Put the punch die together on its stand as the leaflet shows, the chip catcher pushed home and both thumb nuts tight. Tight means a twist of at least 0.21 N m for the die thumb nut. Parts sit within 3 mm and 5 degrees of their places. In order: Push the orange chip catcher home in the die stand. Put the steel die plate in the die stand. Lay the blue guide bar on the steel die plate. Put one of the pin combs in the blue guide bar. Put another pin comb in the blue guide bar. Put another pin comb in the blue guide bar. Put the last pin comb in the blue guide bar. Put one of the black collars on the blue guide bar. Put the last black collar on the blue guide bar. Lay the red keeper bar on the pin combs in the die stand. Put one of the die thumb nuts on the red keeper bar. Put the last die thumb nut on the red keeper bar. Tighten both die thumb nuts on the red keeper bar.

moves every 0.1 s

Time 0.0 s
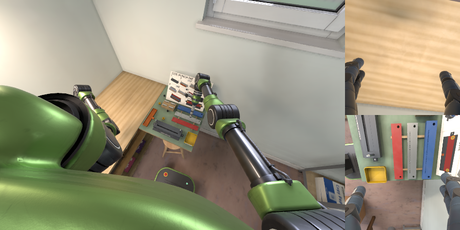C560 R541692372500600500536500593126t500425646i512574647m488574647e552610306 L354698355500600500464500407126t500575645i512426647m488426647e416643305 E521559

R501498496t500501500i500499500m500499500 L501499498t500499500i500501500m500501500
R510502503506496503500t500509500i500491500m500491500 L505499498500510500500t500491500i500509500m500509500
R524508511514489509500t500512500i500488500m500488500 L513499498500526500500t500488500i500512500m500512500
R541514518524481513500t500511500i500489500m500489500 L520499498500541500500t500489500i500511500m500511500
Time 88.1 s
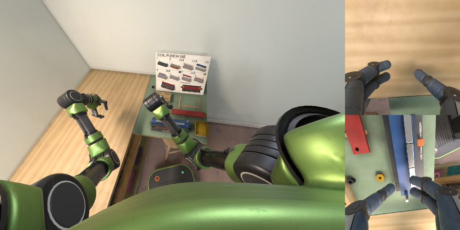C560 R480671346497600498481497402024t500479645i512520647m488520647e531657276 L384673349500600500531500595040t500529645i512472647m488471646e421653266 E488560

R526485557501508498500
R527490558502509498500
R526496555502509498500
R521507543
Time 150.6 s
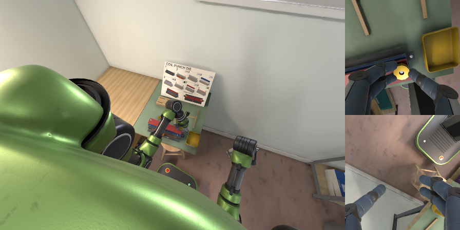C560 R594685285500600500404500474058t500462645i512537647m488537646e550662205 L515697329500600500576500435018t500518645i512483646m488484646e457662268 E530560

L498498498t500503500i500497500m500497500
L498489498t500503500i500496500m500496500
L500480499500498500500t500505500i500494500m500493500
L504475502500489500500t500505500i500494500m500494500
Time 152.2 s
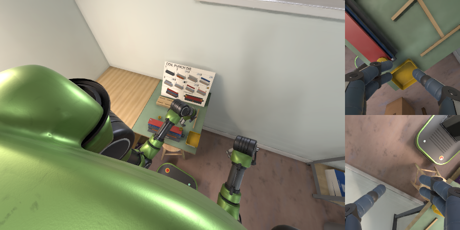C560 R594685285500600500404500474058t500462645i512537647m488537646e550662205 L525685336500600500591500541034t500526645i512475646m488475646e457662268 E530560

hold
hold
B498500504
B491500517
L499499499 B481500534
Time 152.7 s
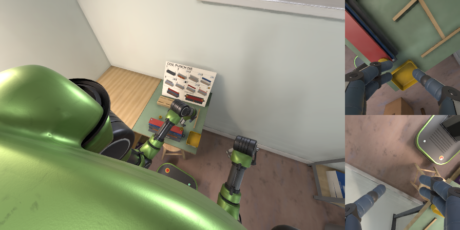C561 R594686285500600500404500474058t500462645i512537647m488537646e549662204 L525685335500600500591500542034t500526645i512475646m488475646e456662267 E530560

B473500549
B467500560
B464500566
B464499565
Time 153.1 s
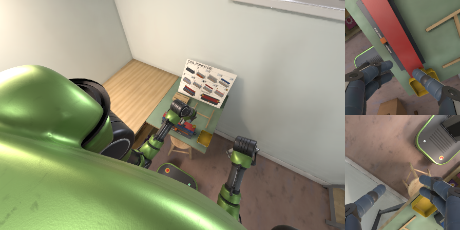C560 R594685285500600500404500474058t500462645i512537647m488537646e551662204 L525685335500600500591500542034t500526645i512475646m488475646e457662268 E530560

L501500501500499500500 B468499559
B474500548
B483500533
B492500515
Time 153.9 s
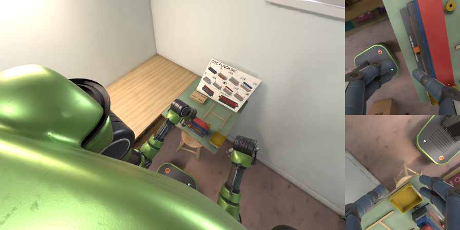C560 R594685285500600500404500474058t500462645i512537647m488537646e550662205 L525685336500600500591500542034t500526645i512475646m488475646e457662268 E530560

hold
E499500
E484498
E457494
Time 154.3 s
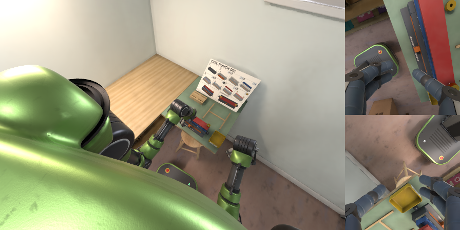C560 R593685286500600500404500472058t500462645i512537647m488537646e551662206 L524685336500600500590500543034t500526645i512475646m488475646e457662268 E529560

E429491
E416489
E426490
E453494
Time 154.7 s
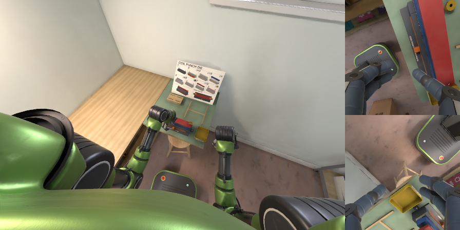C558 R572686312500600500417500445058t500462645i512537647m488537646e556663222 L491686338500600500573500569034t500526645i512475646m488475646e447663252 E512558

hold
hold
hold
hold
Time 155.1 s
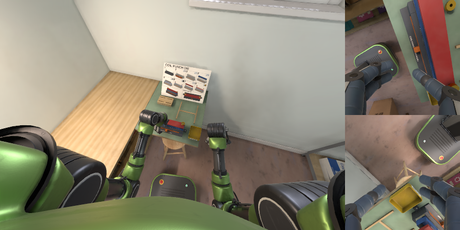C557 R566686317500600500421500438058t500462645i512537647m488537646e556663226 L482686337500600500567500574034t500526645i512475646m488475646e446663248 E507557

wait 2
L498499514500505500500
L496499530500511500500
L494499549500517500500
L492500562500521500500
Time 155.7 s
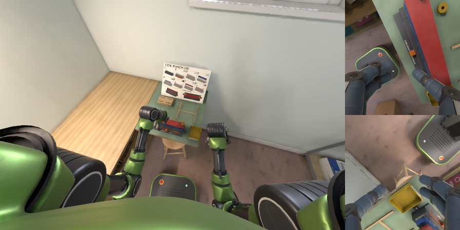C557 R566686317500600500421500438058t500462645i512537647m488537646e557663227 L481686345500600500573500568034t500526645i512475646m488475646e448663256 E507557

L491500569500524500500
L490500572501526500500
L490503572501529499500
L491508570501530499500
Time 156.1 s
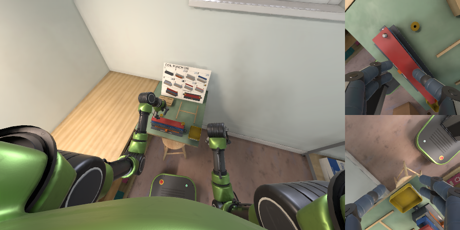C558 R566686317500600500421500438058t500462645i512537647m488537646e556663226 L479687367500600500589501545034t500526645i512475646m488475646e451659278 E507557

L492521563501525499500
L493535554501517500500
L495549535501509500500
L497557518501504500500
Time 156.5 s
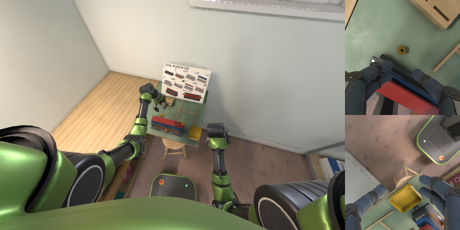C558 R566686317500600500421500438058t500462645i512537647m488537646e557663226 L477696385500600499597500523034t500526645i512475646m488475646e451651296 E507557

L498553505
L499543500
L500527498
hold
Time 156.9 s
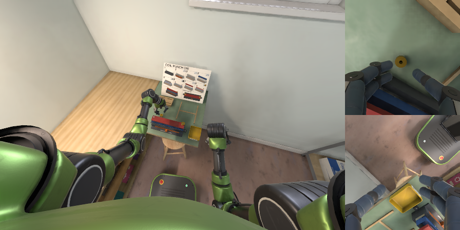C558 R566686317500600500421500438058t500462645i512537647m488537646e557663226 L476711387500600500598500522034t500526645i512475646m488475646e451650297 E507557

L500505499
L500501499
hold
hold
L498507499500499500500
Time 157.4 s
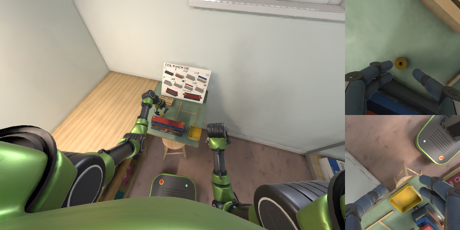C558 R566686317500600500421500438058t500462645i512537647m488537646e556663226 L476712387500600500597500522034t500526645i512475646m488475646e451650297 E507557

L496514498
L495519498
L497519499500499500500
L499516499
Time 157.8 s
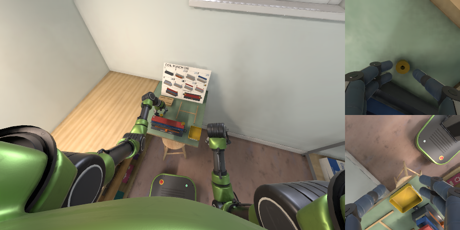C558 R566686317500600500421500438058t500462645i512537647m488537646e557663226 L475718387500600500597500523034t500526645i512475646m488475646e450650297 E507557

L500513499
L500508498
L500504499
hold
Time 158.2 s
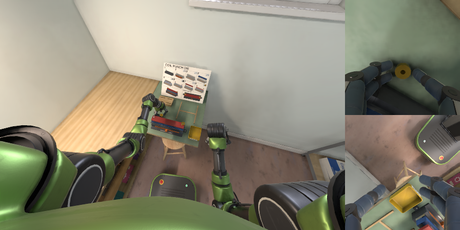C558 R566686317500600500421500438058t500462645i512537647m488537646e557663226 L475721387500600500597500524034t500526645i512475646m488475646e450650298 E507557

hold
hold
Lt500496500i500504500m500504500
L500498499t500495500i500505500
Lm500504500
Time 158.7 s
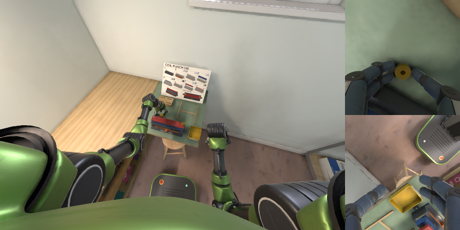C558 R566686317500600500421500438058t500462645i512537647m488537646e557663226 L475721387500600500597500524027t500523645i512478646m488478646e450650298 E507557

Lt500495500i500505500m500504500
Lt500495500i500505500m500504500
Lt500495500i500505500m500504500
Lt500501500i500501500m500504500
Lt500498500i500501500m500501500
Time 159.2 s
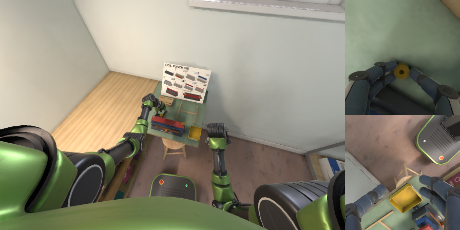C558 R566686317500600500421500438058t500462645i512537647m488537646e557663226 L475721387500600500597500524021t500520646i512482647m488482647e451650298 E507557

Lt500494498i500504499m500503499
L500498499t500489496i500507497m500505498
L500496499t500491497i500507498
L500492499
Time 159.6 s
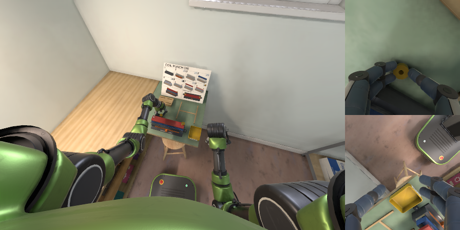C558 R566686317500600500421500438058t500462645i512537647m488537646e556663226 L475720387500600500597500524018t500518645i512482647m488482646e450650297 E507557

L500482499i500507498
L500470499
L500454499
L499442498
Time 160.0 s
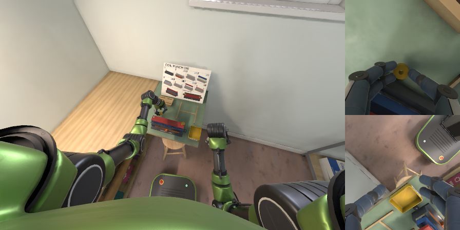C558 R566686317500600500421500438058t500462645i512537647m488537646e557663226 L475711387500600500597500524018t500518645i512482647m488482646e450650296 E507557

L496441495500499500500
L493448491500496500500t500491497i500509497m500507498
L491462487500486500500t500490497i500510497
L489474485500474500500m500508497
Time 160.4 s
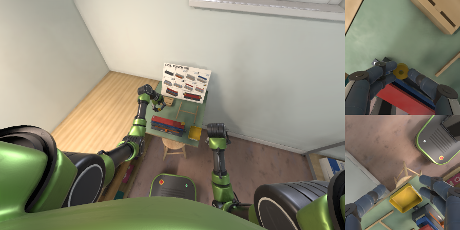C558 R566686317500600500421500438058t500462645i512537647m488537646e557663226 L473695384500600501595500531018t500517645i512482647m488482646e450652294 E507557

L488484483499465500500
L487490481499461500500
L486494479500459500500t500490496
L484497478500459500500
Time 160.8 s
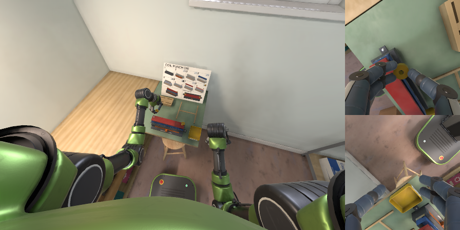C558 R566686317500600500421500438058t500462645i512537647m488537646e557663226 L469692379500600500574500568018t500517645i512482647m488483646e449656284 E507557

L483498477501459500500
L483499477501460500500
L486502480501465500500t500492497i500509497m500506498
L489506484500472500500t500493498i500508497m500505499
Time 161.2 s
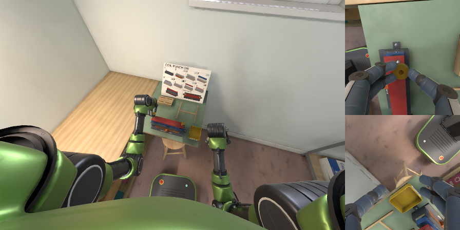C557 R566686317500600500421500438058t500462645i512537647m488537646e557663226 L463692372501600500539499592018t500517645i512482647m488483646e449660274 E507557

L493506489500482501500
Lt500493498
hold
hold
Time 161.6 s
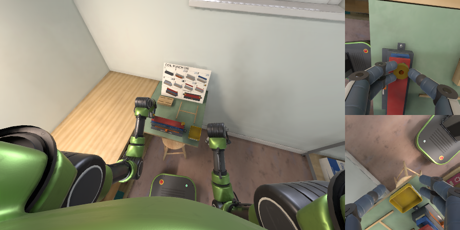C558 R566686317500600500421500438058t500462645i512537647m488537646e557663226 L462694370500600500528500596018t500518645i512483647m488483646e449661270 E507557

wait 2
L501502501
L502504502500501500500
L503506502
L502506501
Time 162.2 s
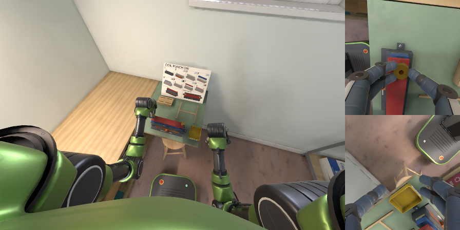C558 R566686317500600500421500438058t500462645i512537647m488537646e557663226 L463695371500600500529500596018t500518645i512483647m488483646e449661271 E507557

L501506499
L500505499
hold
hold
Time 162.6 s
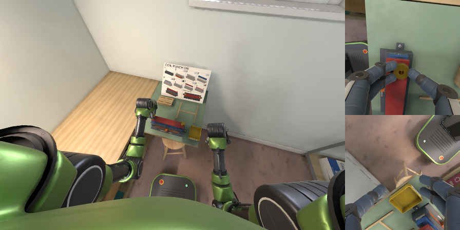C558 R566686317500600500421500438058t500462645i512537647m488537646e557663226 L463697371500600500529500596018t500518645i512483647m488483646e449661270 E507557

hold
L500500499
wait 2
L500502499
L500505499
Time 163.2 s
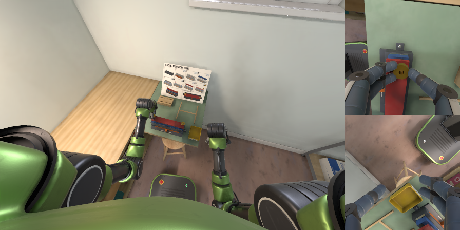C558 R566686317500600500421500438058t500462645i512537647m488537646e557663226 L463698371500600500529500596018t500518645i512483647m488483646e449661270 E507557

hold
hold
hold
L499500498500508499500t500490496i500509497m500507497
L498500497500518499500t500486494i500512496m500510496
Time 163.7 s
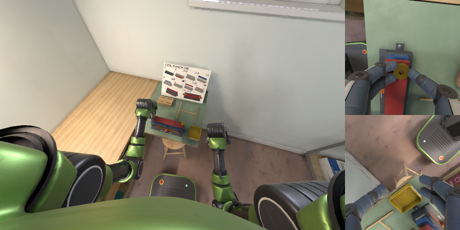C557 R566686317500600500421500438058t500462645i512537647m488537646e557663226 L463698371500600500531500595018t500518645i512483646m488483646e449661270 E507557

L498500497499536500500t500485494
L498500497499553500500t500484493i500513495m500510496
L499499497500566500500t500482493i500513495m500511496
L499499497500572499500
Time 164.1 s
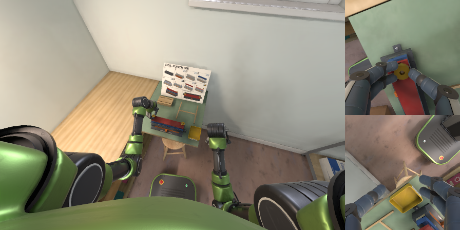C558 R565686317500600500421500438058t500462645i512537647m488537646e556663226 L462698370499600499571501570017t500518645i512484646m488485645e447660274 E507557

L499499497500574499500t500481492i500513495
L499499497500573499500
L499499497500564498500
L499499497500552498500
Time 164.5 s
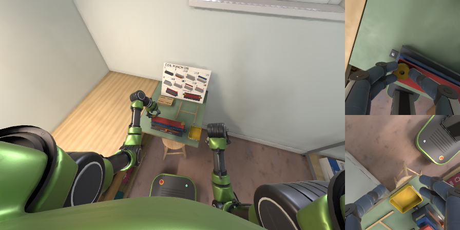C558 R565686317500600500421500438058t500462645i512537647m488537646e556663226 L463698370499600500600501500016t500518645i512484646m488485645e446656284 E507557

L499499498499534499500
hold
hold
hold
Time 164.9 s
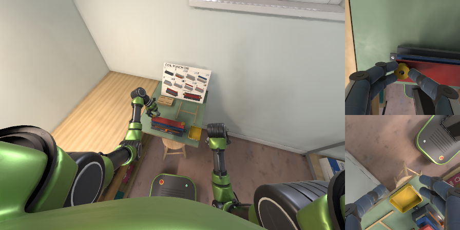C558 R566686317500600500421500438058t500462645i512537647m488537646e556663226 L463698370500600500596500472016t500518645i512484646m488485645e446654289 E507557

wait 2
Lt500490497i500507498m500506499
Lt500501500i500501500m500501500
Lt500502500i500499500m500499500
L499498498500499500500t500503500i500497500m500497500
L499493497500494500500t500503500i500496500m500496500
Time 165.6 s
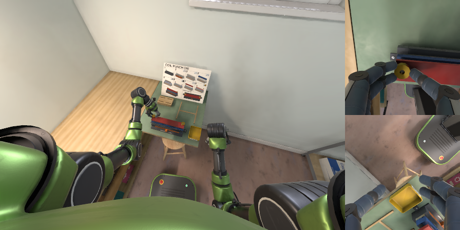C558 R566686317500600500421500438058t500462645i512537647m488537646e557663226 L463698370500600500596500471021t500521645i512482646m488483646e446654289 E507557

L499486497500487500500t500505500i500493500m500493500
L499482498500472500500t500505500i500493500
L499483497500458500500t500503500i500496500m500495500
L499484497500448500500m500497501
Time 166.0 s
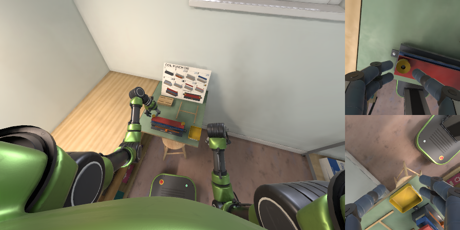C558 R566686317500600500421500438058t500462645i512537647m488537646e557663226 L462694370500600499600500496033t500526645i512475647m488477646e446656286 E507557

L499485496501444500500
L499485496501443500500
L499486496501442500500
L499485496501442500500
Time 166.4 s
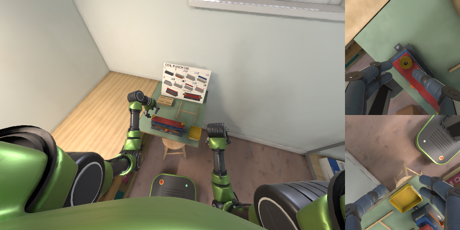C557 R566686317500600500421500438058t500462645i512537647m488537646e557663226 L462690369499600499584501555034t500526645i512475647m488475647e447659277 E507557

L499486497501445499500
L500489498501460499500
L500494498501477500500
L501497499501490500500
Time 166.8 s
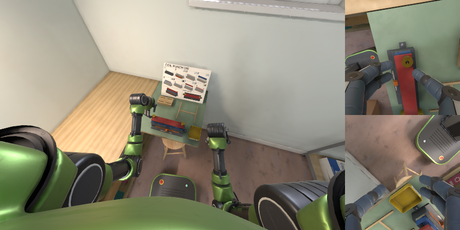C557 R566686317500600500421500438058t500462645i512537647m488537646e556663226 L461686368500600500548500588034t500526645i512475647m488475647e448661272 E507557

hold
L500499499
hold
hold
R500496499e500497501 L500496499e500496501
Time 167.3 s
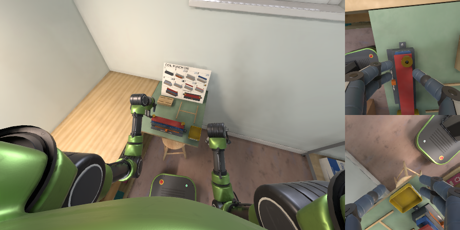C558 R566686317500600500421500438058t500462645i512537647m488537646e557663226 L461686368500600500545500589034t500526645i512475647m488475647e448661271 E507557

R500490499e500490501 L500490499e500490501
R500481499e500482501 L500481499e500481501
R500473499e500476502 L500473499e500475502
R500466499e500473504 L500466499e500472503
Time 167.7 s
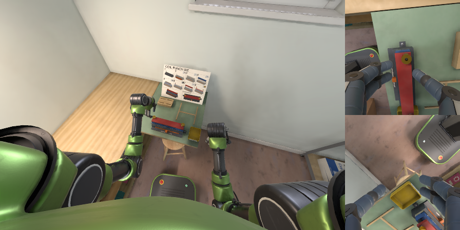C558 R566686317500600500421500438058t500462645i512537647m488537646e557664226 L461685368500600500545500589034t500526645i512475647m488475647e448662272 E507557

R500467499e500472503 L500466499e500471503
R500468499e500472503 L500467499e500471502
R500472499e500472501 L500471499e500471501
R500472499e500472501 L500472499e500472501
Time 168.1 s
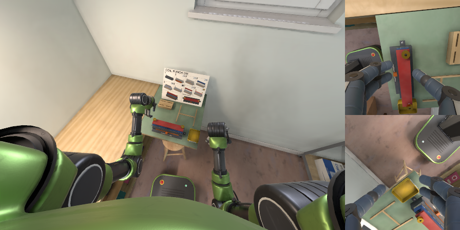C558 R566685317500600500421500438058t500462645i512537647m488537646e556664227 L461684368500600500545500589034t500526645i512475647m488475647e448662272 E507557

R500472499e500472501 L500472499e500472501
R500472499e500472500 L500472499e500472501
R500472499e500472501 L500471499e500472501
R500472499e500472501 L500471499e500472501
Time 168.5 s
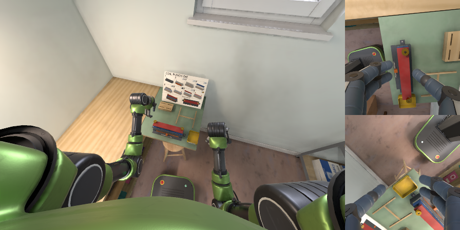C557 R566685317500600500421500438058t500462645i512537647m488537646e556664227 L461684368500600500545500589034t500526645i512475647m488475647e448662272 E507557

R500472499e500472501 L500472499e500472501
R500472499e500472501 L500472499e500472500
R500475499e500472499 L500475499e500472499
R500481499e500474498 L500481498e500475498
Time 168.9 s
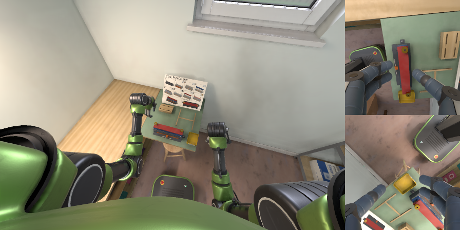C558 R566685317500600500421500438058t500462645i512537647m488537646e556664227 L461685368500600500545500589034t500526645i512475647m488475647e448662272 E507557

hold
hold
L500498499
R500498499
hold
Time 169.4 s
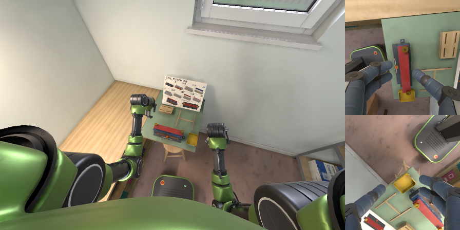C557 R566687317500600500421500438058t500462645i512537647m488537646e557663226 L461686368500600500545500589034t500526645i512475647m488475647e448661271 E507557

hold
hold
R491507506500494500500t500505500i500495500m500495500 L500512499500498500500
R481517513500487500500t500512500i500488500m500488500 L500527500500496500500
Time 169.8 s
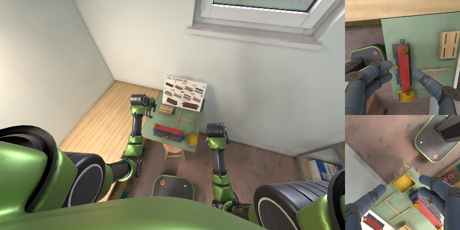C557 R564687318500600500423500436054t500464645i512535647m488535646e557663226 L461688368500600500545500590034t500526645i512475647m488475647e448661271 E507557

R469528523500479500500t500508499i500494499m500494500 L500544501500494500500
R461536530500474500500t500502500i500498500m500498500 L501556502500492500500
R455541534500470500500t500502500i500499500m500499500 L501563503500491500500
R452543536501469501500t500512497i500490498m500490498 L501566503501490500500
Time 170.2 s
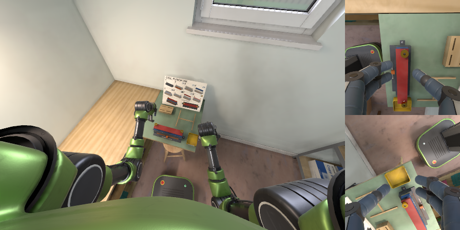C557 R553699328501600499444500417042t500471645i512529647m488529646e557663230 L462705369500600499537500593034t500526645i512475647m488475647e448661268 E507557

R451543536501468501500t500502500i500497500m500497500 L501566502501490500500
R451543536501468501500t500505499i500495499m500495499 L501564501501490501500
R452543536501467501500t500513497i500489498m500489498 L501555500501492501500
R452543536501467501500t500502500i500498500m500498500 L501543500501494500500
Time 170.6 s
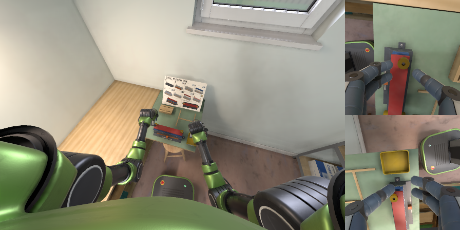C558 R537713339501600499476499403020t500482643i512520645m488520645e555663238 L462725370500600500527500596034t500526645i512475647m488475647e448662267 E507557

R452543536501468501500t500495502i500503501m500503501 L500527500
R453543535501469501500
R460538530501473501500
R468532524501479501500
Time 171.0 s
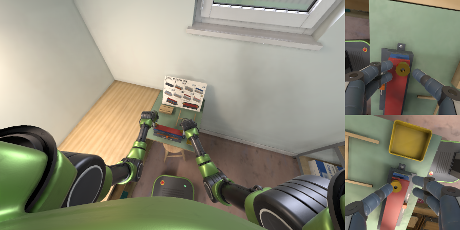C558 R523726350501600499509499400033t500474645i512525646m488525646e551662249 L462730370500600500525500597034t500526645i512475647m488475647e449661268 E507557

R480521515501486501500
hold
hold
hold
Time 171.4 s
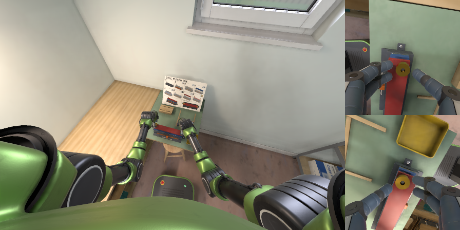C558 R520730353500600500518500402034t500474645i512525646m488525646e550661254 L462730370500600500525500597034t500526645i512475647m488475647e449661268 E507557

hold
R501504500 L501504499
R502508500 L501508499
R501511500 L501511499
